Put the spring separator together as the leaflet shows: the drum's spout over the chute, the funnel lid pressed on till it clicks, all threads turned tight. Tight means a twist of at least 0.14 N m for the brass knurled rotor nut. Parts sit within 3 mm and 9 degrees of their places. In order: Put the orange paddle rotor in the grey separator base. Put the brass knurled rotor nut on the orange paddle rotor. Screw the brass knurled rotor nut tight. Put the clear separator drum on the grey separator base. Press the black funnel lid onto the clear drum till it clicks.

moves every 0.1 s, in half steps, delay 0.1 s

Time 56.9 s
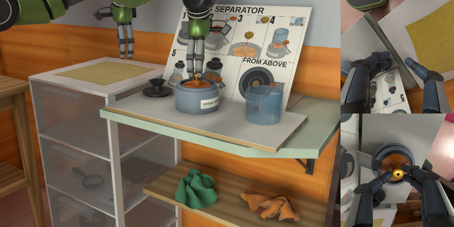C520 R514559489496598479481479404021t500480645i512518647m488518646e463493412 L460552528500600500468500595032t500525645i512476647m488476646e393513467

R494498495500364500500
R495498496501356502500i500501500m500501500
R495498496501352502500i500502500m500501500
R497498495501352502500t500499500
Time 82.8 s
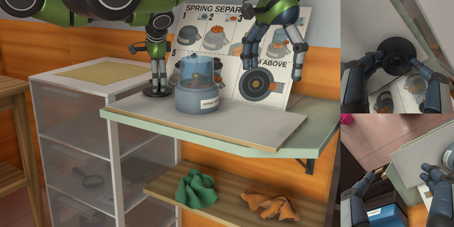C520 R548542431500600500443500582101t500441645i512559646m488558647e471500393 L485577520500600500484500599053t500536645i512466647m488465646e410506469

Lt500495500i500505500m500505500
Lt500495500i500505500m500505500
Lt500495500i500505500m500505500
Lt500495500i500505500m500505500
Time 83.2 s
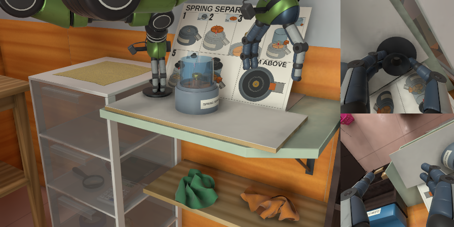C520 R548542431500600500443500582101t500441645i512559646m488558647e471500393 L485577520500600500484500599043t500530645i512471647m488470647e410506469

Lt500495500i500505500m500505500
Lt500495500i500505500m500505500
Lt500495500i500505500m500505500
Lt500495500i500505500m500505500
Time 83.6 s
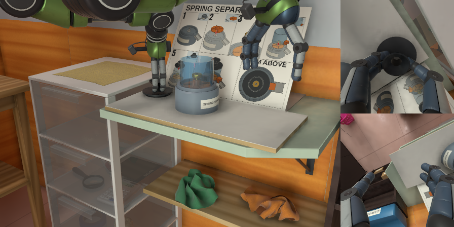C520 R548542431500600500443500582101t500441645i512559646m488558647e471500393 L485577520500600500484500599031t500524645i512477647m488476647e410506469

Lt500495500i500505500m500505500
Lt500501500i500505500m500505500
Lt500501500i500501500m500505500
Lt500496499i500503499m500502499
Lt500489497i500506498m500504498
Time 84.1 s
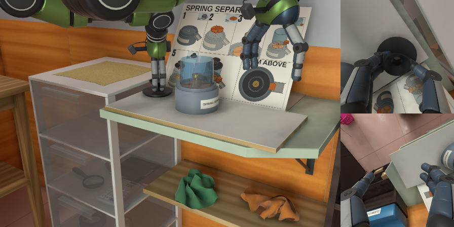C520 R548542431500600500443500582101t500441645i512559646m488558647e471500393 L485577520500600500484500599025t500523646i512480647m488482647e410506469

L497498499t500484494i500510496m500508496
Lt500485494i500512496m500510496
L496494498t500487495m500511496
L497470499500504500500t500488496i500513495
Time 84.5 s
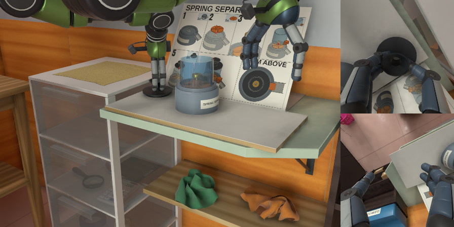C520 R548542431500600500443500582101t500441645i512559646m488558647e471500393 L485576520500600500484500599020t500518644i512481647m488482646e410506469

L499440498500506500500
L500400500500512500500
L501374497500516500500
L506360488500520500500
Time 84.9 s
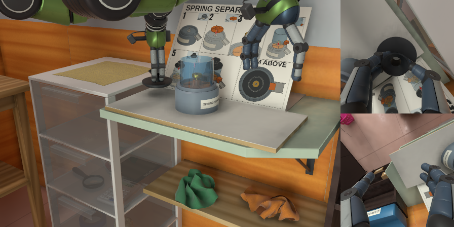C520 R548542431500600500443500582101t500441645i512559646m488558647e471500393 L486566520500600500488500599019t500518644i512481647m488482646e408507468

L516362474500522500500
L541386447500524500500
L564412424500524500500
L582440404501524502500
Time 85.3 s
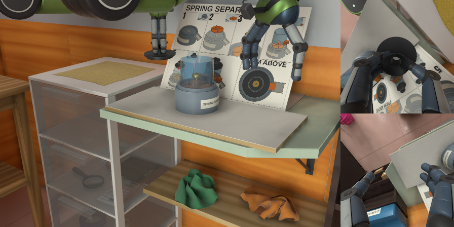C520 R548542431500600500443500582101t500441645i512559646m488558647e471500393 L489545515500600500501500600019t500518644i512481646m488482646e409507467

L590458394501522502500
L592470390500522500500
L589478393499522498500
L570494415499518498500
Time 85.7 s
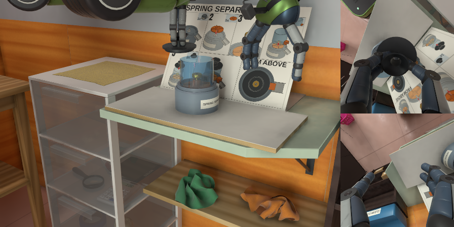C520 R549542431500600500443500582101t500441645i512559646m488558647e471500393 L504539498499600501513499599019t500518644i512481646m488482646e418502462

L548510440499514498500
L525518466
L514516481500506500500
hold
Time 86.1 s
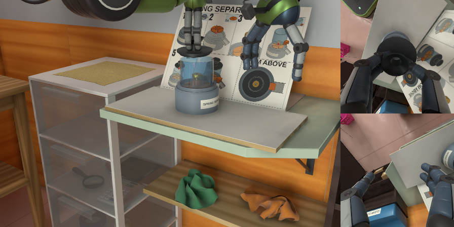C520 R548542431500600500443500582101t500441645i512559646m488558647e471500393 L513540489500600501521499598019t500518644i512481646m488482646e424498458

hold
L497500499499500498500
L497498499
hold
